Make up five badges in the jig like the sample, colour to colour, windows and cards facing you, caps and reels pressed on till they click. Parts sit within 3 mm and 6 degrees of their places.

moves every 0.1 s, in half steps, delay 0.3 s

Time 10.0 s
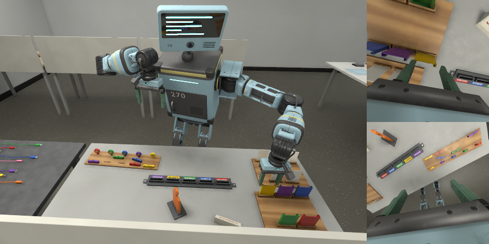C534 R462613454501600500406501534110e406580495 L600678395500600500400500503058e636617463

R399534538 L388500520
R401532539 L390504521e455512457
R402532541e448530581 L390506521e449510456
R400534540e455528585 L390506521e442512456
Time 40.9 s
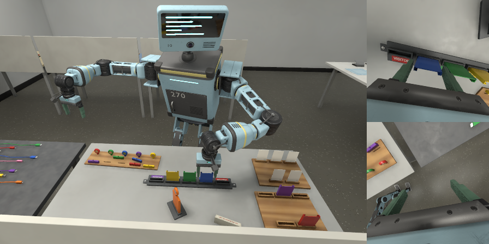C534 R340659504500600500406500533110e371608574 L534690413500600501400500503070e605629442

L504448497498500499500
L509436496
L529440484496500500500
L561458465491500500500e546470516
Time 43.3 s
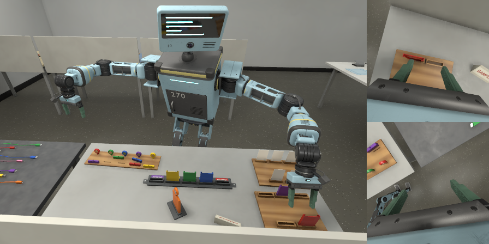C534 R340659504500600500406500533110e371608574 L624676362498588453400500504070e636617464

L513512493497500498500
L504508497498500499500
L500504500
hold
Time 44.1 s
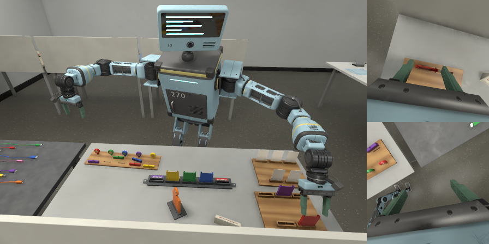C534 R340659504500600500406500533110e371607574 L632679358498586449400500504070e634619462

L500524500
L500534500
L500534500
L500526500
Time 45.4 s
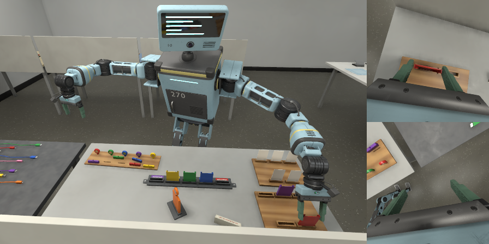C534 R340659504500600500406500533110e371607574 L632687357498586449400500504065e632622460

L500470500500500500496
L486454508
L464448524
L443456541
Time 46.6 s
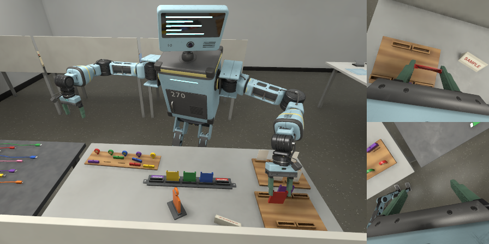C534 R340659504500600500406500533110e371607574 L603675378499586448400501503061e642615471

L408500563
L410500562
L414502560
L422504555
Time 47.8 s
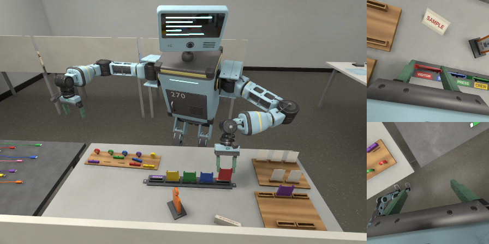C534 R340659504500600500406500533110e371608574 L555680410498586448400500504061e630624459

hold
hold
L501506498502500501500
L504512497502502501500
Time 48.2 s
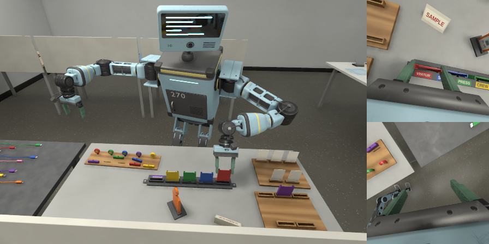C534 R340659504500600500406500533110e371608574 L555683411498586448400500504061e630625458

L504518497
L501520498
L498520499
L500518500
L500512500
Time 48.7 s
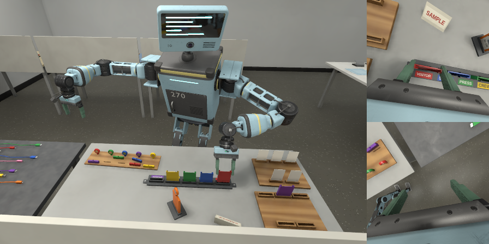C534 R340659504500600500406500533110e371608574 L555685410498586449400500504061e630626459

L500506500
hold
L500502500
hold
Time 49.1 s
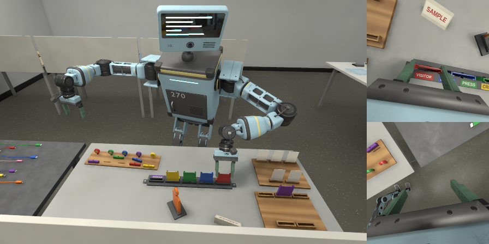C534 R340659504500600500406500533110e371608574 L555689410498586449400500504061e629627459

hold
L500502500502500501510
L500502500502500501509
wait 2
L500488500
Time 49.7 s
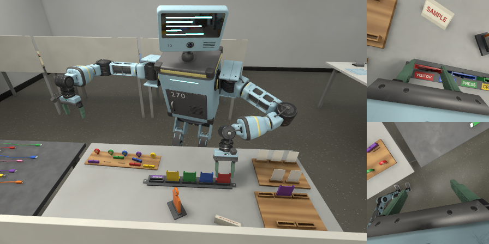C534 R340659504500600500406500533110e371608574 L555689410498586449400500504069e629627459

L500468500
L503448499501500498500
L510438499503500499500
L532444492507500499500
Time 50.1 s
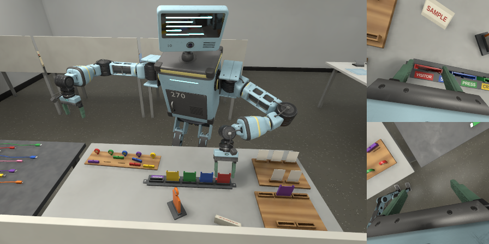C534 R340659504500600500406500533110e371608574 L555688410497586450400500504070e630627459

L566462484514500499500
L593482476519500499500
L604496473523500499500
L607504472524498497500
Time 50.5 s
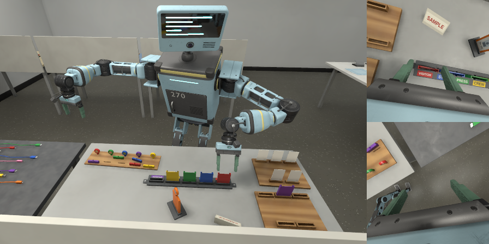C534 R340659504500600500406500533110e371608574 L558676410498588452400500505070e632622460

L607506472524498497500
L607506472524500497500
L606506474525500500500
L603506475523500499500
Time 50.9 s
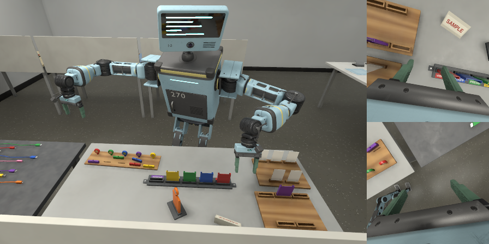C534 R340659504500600500406500533110e371608574 L580674404499594467400500504070e641615470

L599504475522500498500
L590506479520500497500e492498486
L579508482515500497500
L562510484511500497500
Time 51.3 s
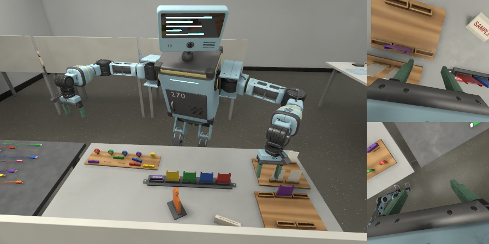C534 R340659504500600500406500533110e371608574 L603675399499599485400499504070e643613473

L543516489510500499500
L526516494
L511512497
L503508499501500498500
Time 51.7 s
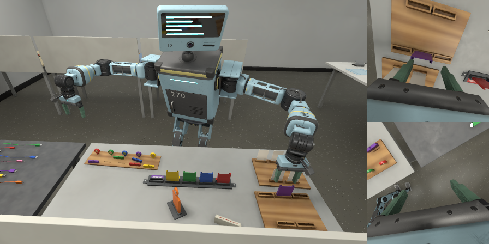C534 R340659504500600500406500533110e371607574 L620677395500600497400500504070e641614470

hold
hold
hold
L500512500
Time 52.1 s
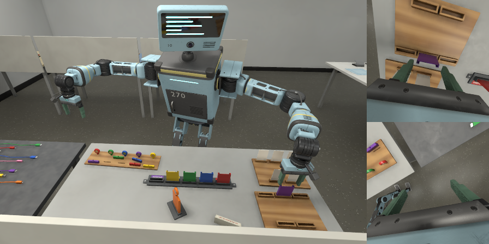C534 R340659504500600500406500533110e371607574 L623680394500600500400500504070e640615468

L500524500501500498500
L499534502
L499534502
L500526500
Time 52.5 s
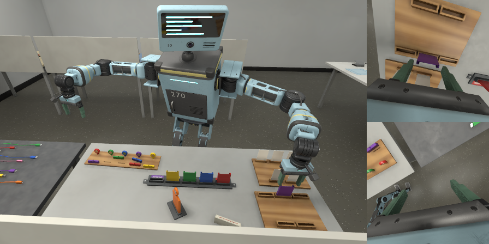C534 R340659504500600500406500533110e371607574 L623681394500600500400500504070e640615468

L500514500
hold
hold
L498500499
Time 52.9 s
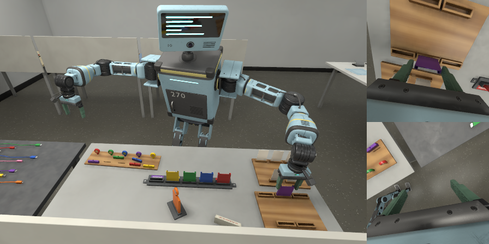C534 R340659504500600500406500533110e371607574 L624687394501600501400501504070e639617467

hold
L500500500500500500488
hold
hold
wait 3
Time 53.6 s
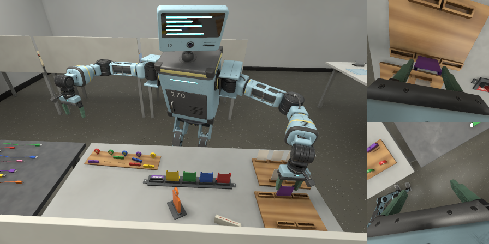C534 R340659504500600500406500533110e371607574 L623688394501600501400501504070e639617467

hold
hold
L500496500
L500478500500500500496
L496456500
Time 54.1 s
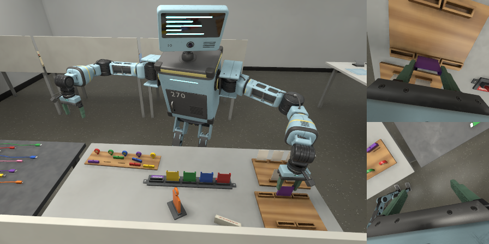C534 R340659504500600500406500533110e371607574 L623688394501600501400501504061e639617467

L480432503
L460418505
L436424508
L415438512
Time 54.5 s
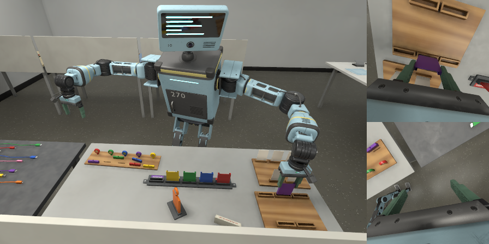C534 R340659504500600500406500533110e371607574 L623682394501600500400501504061e640616468

L401454514e486492481
L394466514e476496469
L393476516e473502467
L390480517e465504460
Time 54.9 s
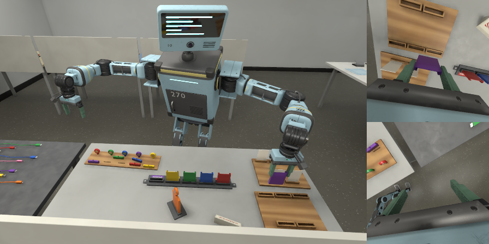C534 R340659504500600500406500533110e371607574 L607666396501600500400501504061e639614467

L390480517e460504457
L388482516e455506457
L389482514e447504452
L391482515e442502452
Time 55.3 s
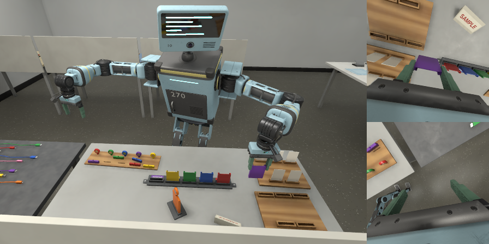C534 R340659504500600500406500533110e371608574 L584661399501600500400501504061e633613459

L391484515e438502454
L391480515499500502500
L391482515
L391484515
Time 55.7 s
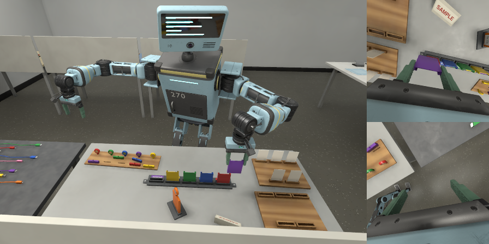C534 R340659504500600500406500533110e371608574 L560657403501600501400501504061e622614449

L391482515
L391484515
L391486515e410488473
L388490516e404486479
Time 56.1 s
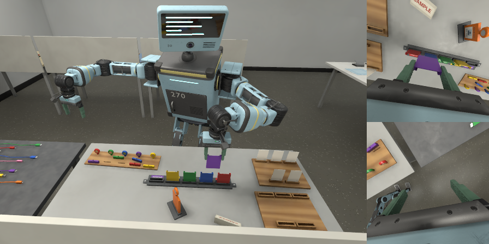C534 R340659504500600500406500533110e371608574 L536653406500600501400500504061e605614440

L388496516e401492484
L389504514e402496491
L392514513
L394520514
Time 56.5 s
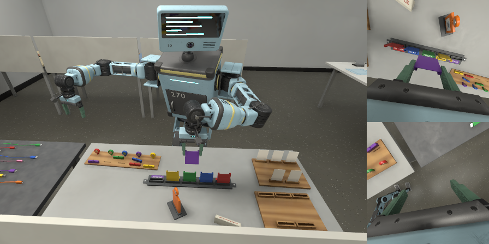C534 R340659504500600500406500533110e371608574 L511650409500600501400500504061e585613434

L400538515
L411550512
L428560510
L446568507
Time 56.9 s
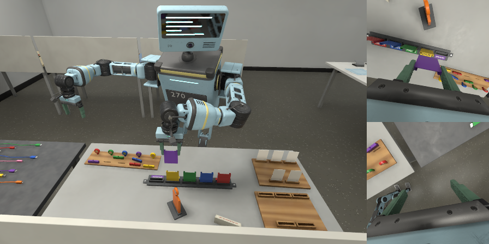C534 R340659504500600500406500533110e371608574 L488654413501600501400501503061e563613433

L464572503
L477568504499500502500e481526510
L488560500
L495550502
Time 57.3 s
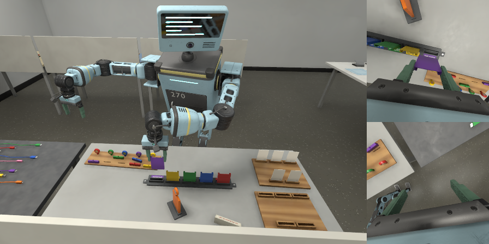C534 R340659504500600500406500533110e371608574 L473668415501600501400501503061e547618437

L497536501
L500524500
L501514498
L501508498
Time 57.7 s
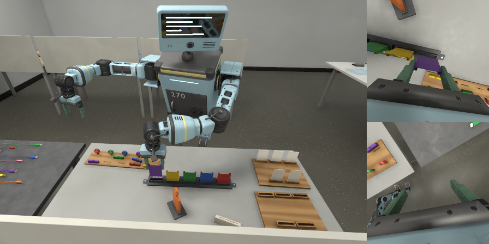C534 R340659504500600500406500533110e371608574 L471680415500600500400500504061e544624439

L500504500
hold
hold
hold
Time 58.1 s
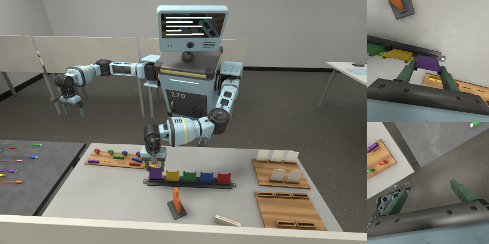C534 R340659504500600500406500533110e371608574 L471683415500600500400500503061e544626439

L501506503
L499512506
L500518504
L499520502
L500520500
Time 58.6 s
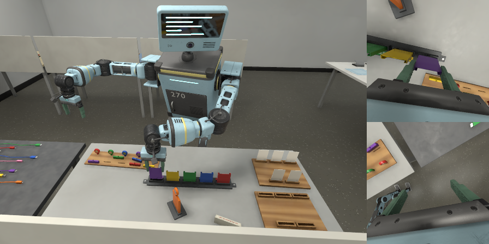C534 R340659504500600500406500533110e371608574 L471684415500600500400500503061e544626439

L500518500
L500512500
L500508500
hold
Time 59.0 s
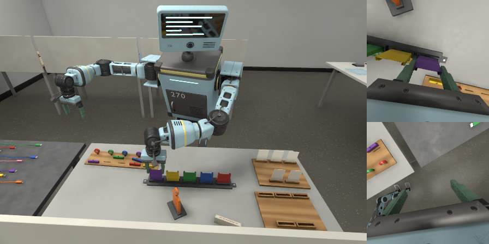C534 R340659504500600500406500533110e371608574 L471688416500600500400500504061e544628440

hold
L500500500503500499510
L500500500503500499509
hold
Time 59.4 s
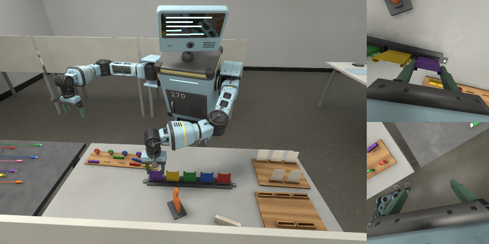C534 R340659504500600500406500533110e371608574 L471689416500600500400500504061e543629440

hold
L500496500
L500478500
L500458500
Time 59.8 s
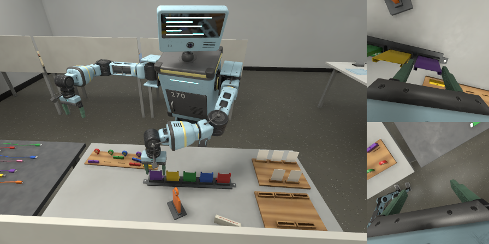C534 R340659504500600500406500533110e371608574 L471689416501600501400501503070e543629440

L506442501
L519436503e525466484
L551448510
L584468517
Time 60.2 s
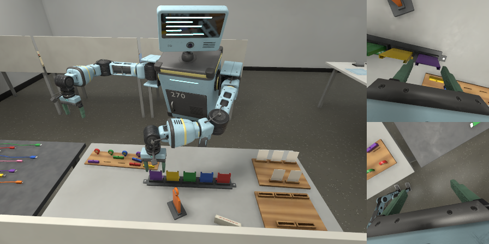C534 R340659504500600500406500533110e371608574 L471683416501600501400501504070e543627440

L605486522500502500500
L611496523
L613502524e616504498
L611502523e612500505
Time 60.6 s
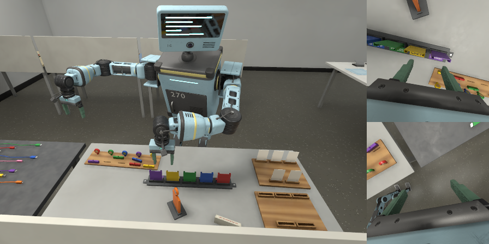C534 R340659504500600500406500533110e371608574 L484673418500600501400500504070e556623435

L610502524e611500514
L612504525e609500522
L611502523
L611502523
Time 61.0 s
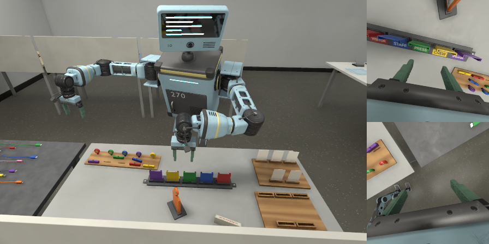C534 R340659504500600500406500533110e371608574 L508673423500600500400500505070e581624434

L611502523
L611502523
L610502524
L608500523500502500500
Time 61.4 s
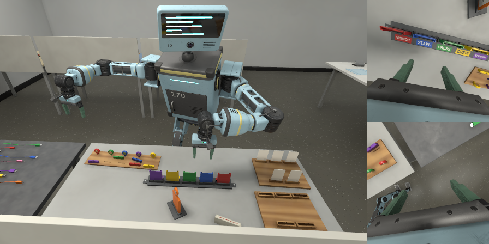C534 R340659504500600500406500533110e371608574 L532673428500600500400500504070e604623441

L608500523
L608502523
L611502523
L611500523
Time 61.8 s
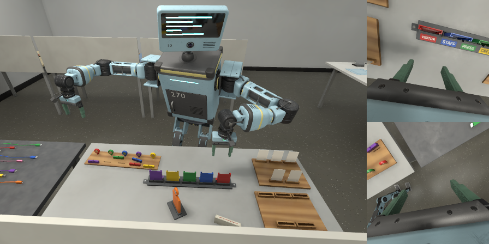C534 R340659504500600500406500533110e371608574 L556674433500600500400500505070e627620454

L608500523
L609500522
L609502522e538460601
L609502522e529462601
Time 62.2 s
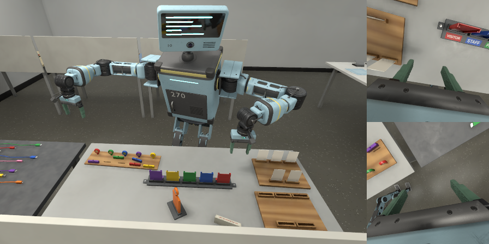C534 R340659504500600500406500533110e371608574 L580674438500600500400500506070e644612475

L607502521502502501500e519464593
L605502522e511466584
L597500519500500500500e505472574
L589500517e502478563
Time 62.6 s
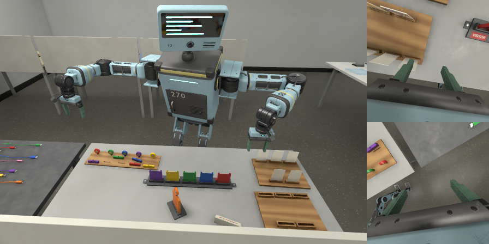C534 R340659504500600500406500533110e371607574 L604674443500600500400500506070e653603497

L576502515
L566506514
L551508510
L537510507
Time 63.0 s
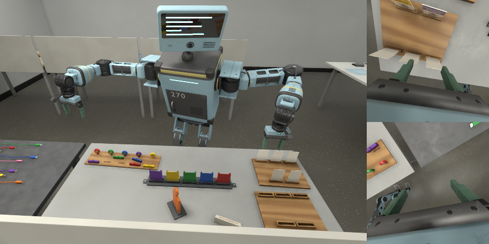C534 R340659504500600500406500533110e371608574 L625674448500600500400500506070e655597513

L523510504
L512510502
L506510501
hold
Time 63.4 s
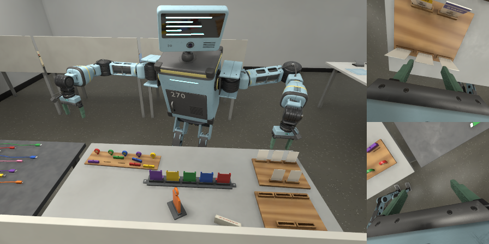C534 R340659504500600500406500533110e371608574 L635676450500600500400500506070e654594519

L500504500
hold
hold
hold
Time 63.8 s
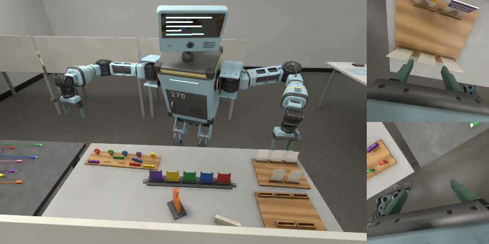C534 R340659504500600500406500533110e371608574 L636677450500600500400500506070e654594519

L502508501494500499492
L503518504489502499500
L502524505
L501522503
L500514500
